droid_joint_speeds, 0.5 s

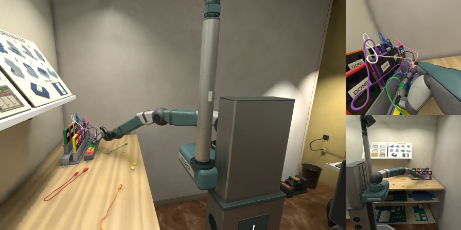R joints -46 84 36 -7 68, 640 663 66, 4 85 -52, 100 -3 3, 4, tips 17 33 107, 19 60 108, 6 45 63. Torso joints 650. Base. Camera -572 438 501, 94 -27 -20, -28 -96 3

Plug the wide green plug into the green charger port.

[0.00, 0.00, 0.00, 0.00, 0.00, 1.00, 0.000, 0.000, 0.000, 0.000, 0.000, 0.000, 0.000, 0.000, 0.000, 0.000, 0.000, 0.000, 0.000]
